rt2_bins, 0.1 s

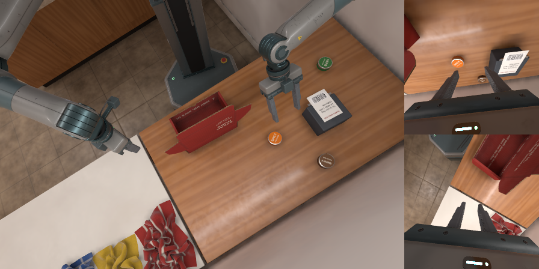R 604 -311 221, 0 1 -100, 81 59 0, 38. L 640 243 125, 48 11 -87, -22 98 1, 80. Base. Camera 869 -17 922, -30 -7 -95, 29 94 -16

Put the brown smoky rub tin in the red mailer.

0 128 128 128 128 128 128 179 145 137 126 128 128 128 96 128 128 128
